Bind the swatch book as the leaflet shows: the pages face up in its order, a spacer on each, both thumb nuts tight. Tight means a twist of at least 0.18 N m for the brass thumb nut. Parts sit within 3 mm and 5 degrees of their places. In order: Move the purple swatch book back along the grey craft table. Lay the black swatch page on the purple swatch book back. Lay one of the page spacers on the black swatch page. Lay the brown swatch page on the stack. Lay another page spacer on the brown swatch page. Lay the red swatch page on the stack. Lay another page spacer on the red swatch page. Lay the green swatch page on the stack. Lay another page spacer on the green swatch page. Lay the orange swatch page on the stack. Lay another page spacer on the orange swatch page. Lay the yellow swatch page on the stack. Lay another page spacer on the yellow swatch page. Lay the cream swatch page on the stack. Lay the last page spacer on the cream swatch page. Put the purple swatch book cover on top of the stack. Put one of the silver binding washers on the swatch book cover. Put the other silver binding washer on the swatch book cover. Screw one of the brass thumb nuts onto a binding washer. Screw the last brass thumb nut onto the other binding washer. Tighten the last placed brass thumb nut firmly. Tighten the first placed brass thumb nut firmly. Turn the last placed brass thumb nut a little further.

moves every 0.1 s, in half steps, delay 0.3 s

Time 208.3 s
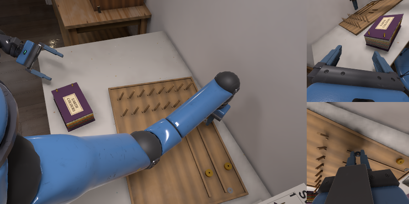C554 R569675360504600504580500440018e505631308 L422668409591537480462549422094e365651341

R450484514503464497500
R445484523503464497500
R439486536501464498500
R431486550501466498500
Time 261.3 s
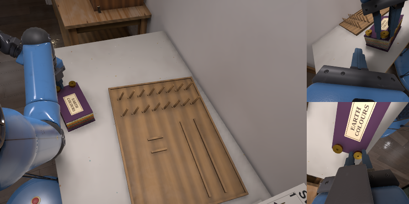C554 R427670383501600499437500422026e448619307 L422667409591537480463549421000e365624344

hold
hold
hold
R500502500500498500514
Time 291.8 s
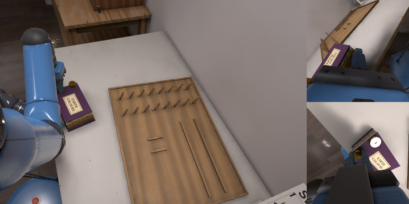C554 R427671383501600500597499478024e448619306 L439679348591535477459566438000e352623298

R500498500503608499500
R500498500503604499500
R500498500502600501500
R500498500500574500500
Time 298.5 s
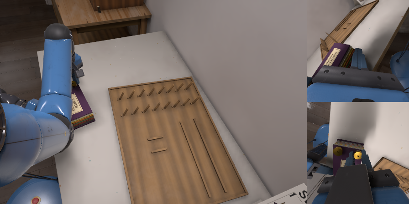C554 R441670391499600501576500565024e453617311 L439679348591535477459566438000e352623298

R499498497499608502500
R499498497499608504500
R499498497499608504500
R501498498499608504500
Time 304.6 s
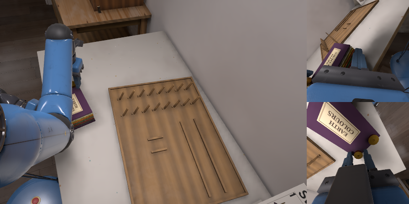C554 R441670390499600501401499515035e453617311 L439679348591535477459566438000e352623298

R500500500
hold
R500500500500522500500
R500500500500560500500
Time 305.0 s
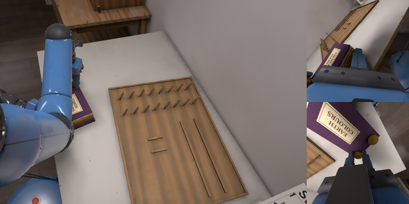C554 R440670390499600501401499516024e453617311 L439679348591535477459566438000e352623298

R500500500499588502500
R500500500497602501500
R500498500497608501500
R502498501499608502500
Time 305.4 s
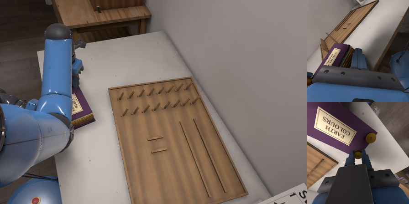C554 R440670390499600501411499545024e453617311 L439679348591535477459566438000e352623298

R502498501499608502500
R500498500499608502500
R500498500497608501500
R500498500497608501500
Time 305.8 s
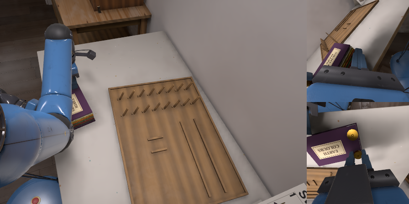C554 R440670390499600501472499596024e453617311 L439679348591535477459566438000e352623298

R500498500499608502500
R501498498499608502500
R501498498497608501500
R501498498497608501500
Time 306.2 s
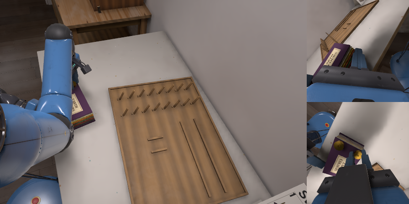C554 R440670390499600501552500585024e453617311 L439679348591535477459566438000e352623298

R501498498499608504500
R499498497499610504500
R498498499499608502500
R498498499499608502500
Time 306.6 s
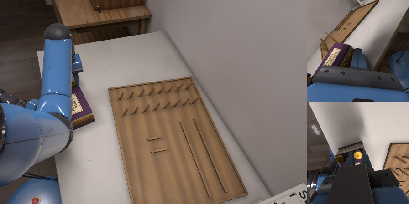C554 R441670390500600501598500519024e453617311 L439679348591535477459566438000e352623298

R500498500499608504500
R499498497499608504500
R498498499499608502500
R500498500499608502500
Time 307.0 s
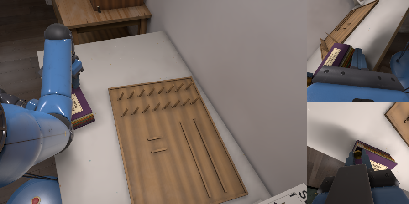C554 R441670390500600501580501440024e453617311 L439679348591535477459566438000e352623298

R500498500499608502500
R500498500499608502500
R500498500499608502500
R500498500499608502500
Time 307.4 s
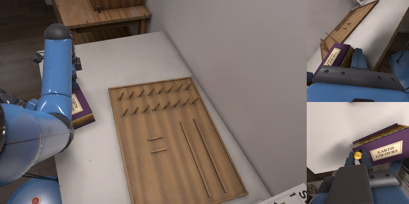C554 R441670390499600501519501402024e453617311 L439679348591535477459566438000e352623298

R500498500499606502500
R500498500499600502500
R500498500499574502500
R500498500499534502500
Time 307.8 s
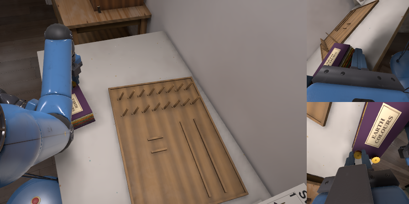C554 R441670390499600501433500426024e453617311 L439679348591535477459566438000e352623298

R500498500499508502500
hold
hold
R500498500499500502514
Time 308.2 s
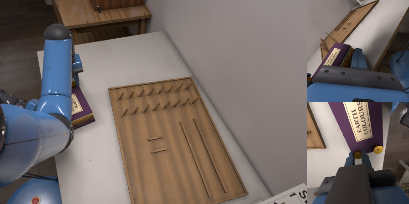C554 R441670390499600501408500462024e453617311 L439679348591535477459566438000e352623298

R500498500499500502511
hold
hold
R500500500500486500500
R500500500500460500500
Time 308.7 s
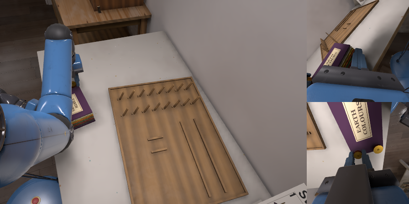C554 R441670390499600501408499462038e453617311 L439679348591535477459566438000e352623298

R501500498501432498500
R501500498501408498500
R498500499500396500500
R498500499500392500500
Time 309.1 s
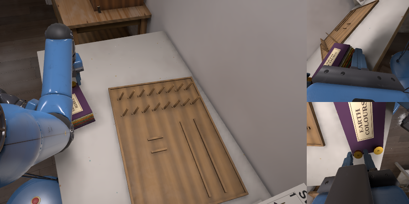C554 R441670390499600501418499443035e453617311 L439679348591535477459566438000e352623298

R500500500503392499500
R500500500503392499500
R500500500501392498500
R500500500501392498500
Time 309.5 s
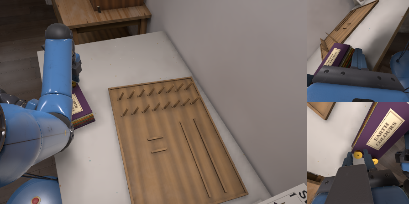C554 R440670390499600500483500401035e453617311 L439679348591535477459566438000e352623298

R500500500500392500500
R500500500500392500500
R500498500503392499500
R501498498503392499500
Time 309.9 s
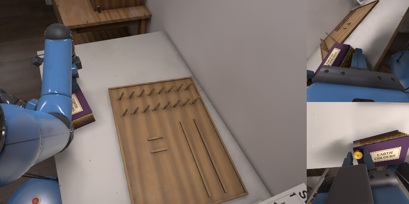C554 R440670390499600501562501421035e453617311 L439679348591535477459566438000e352623298

R501500498501392498500
R500500500501392498500
R499500502501392498500
R500500500501392498500
